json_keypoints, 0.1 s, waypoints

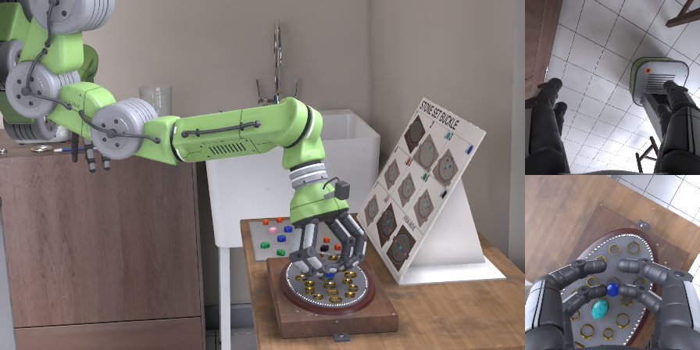R 356 -587 65, 4 -41 -91, -100 -9 0, 12, tips 18 -14 130, 18 14 130, -18 15 131, -18 -14 131. L 277 426 87, 0 0 -100, 0 -100 0, 126, tips 18 74 147, 18 -74 147, -18 -74 147, -18 74 147. Base. Camera -367 -1688 541, 46 86 -23, 87 -48 -4
{"right": {"points": [351.1, -537.6, 174.3, 371.6, -585.6, 65.1, 340.1, -588.5, 65.0], "thumb": [18.4, -13.9, 130.5], "index": [18.4, 13.7, 130.5], "middle": [-18.4, 14.6, 131.1], "ring": [-18.4, -14.5, 130.8]}, "left": {"points": [277.4, 425.8, 206.9, 277.2, 352.9, 86.9, 277.2, 499.0, 87.0], "thumb": [18.4, 74.0, 146.6], "index": [18.4, -74.1, 146.5], "middle": [-18.4, -74.1, 146.5], "ring": [-18.4, 74.1, 146.5]}, "base": [0.0, 0.0, 0.000]}

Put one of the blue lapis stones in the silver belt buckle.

{"right": {"points": [350.3, -538.4, 171.5, 371.0, -587.2, 62.7, 339.5, -590.2, 62.6], "index": [18.4, 13.9, 130.6], "middle": [-18.4, 8.7, 128.6], "ring": [-18.4, -8.5, 128.4]}, "left": {"points": [277.0, 426.5, 206.7, 276.7, 353.4, 86.7, 276.8, 499.5, 86.7]}, "base": [0.1, 0.2, 0.000]}
